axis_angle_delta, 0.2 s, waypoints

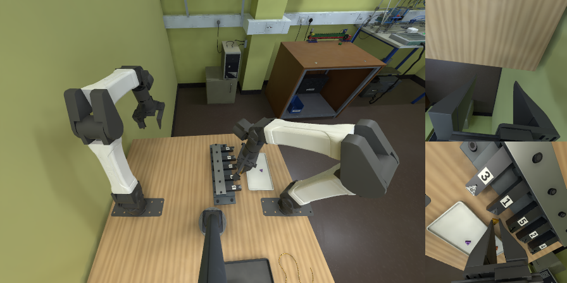R 197 -124 41, 4 8 -100, 41 91 9, 12. L 398 293 111, 5 2 -100, -1 100 2, 75. Camera -86 0 637, 60 0 -80, 0 -100 0

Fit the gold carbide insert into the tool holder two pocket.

right position: 0.0 -0.1 1.2; rotation: -0.13 0.04 0.99 3.1; gripper: 0.8
left position: 0.0 0.0 0.0
